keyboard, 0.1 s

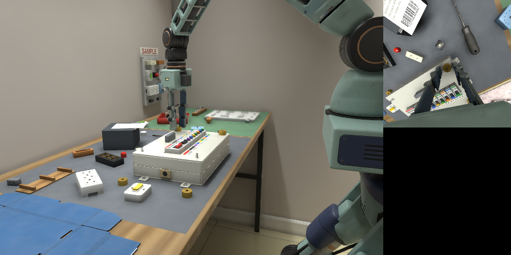R -51 215 968, 0 100 0, 63 0 78, 36. Base. Camera 1093, 0 23 97, 100 2 0

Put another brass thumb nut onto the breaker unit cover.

> a4 r8 s7 q5
